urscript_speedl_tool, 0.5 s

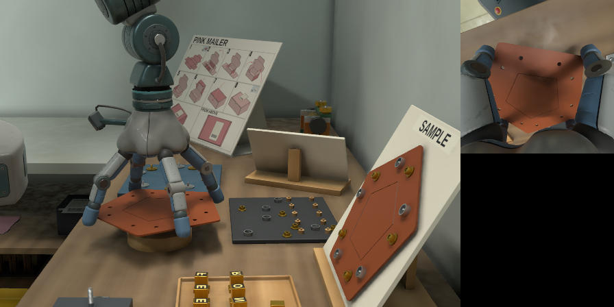R -115 310 838, 0 100 0, 89 0 46, 160, tips 0 -104 150, 106 0 149, 0 105 150, -106 0 150. Base. Camera 358, 0 26 97, 100 0 0

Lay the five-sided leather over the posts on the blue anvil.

speedl(in_tool([0.012, 0.005, -0.014, 0.00, 0.00, 0.00]), a=5)
rq_move(0)
set_thumb([0.000, 0.000, 0.000])
set_index([0.000, 0.000, 0.000])
set_middle([0.002, 0.002, 0.000])
set_ring([-0.002, 0.000, -0.001])
set_base([0.000, 0.000, 0.000])
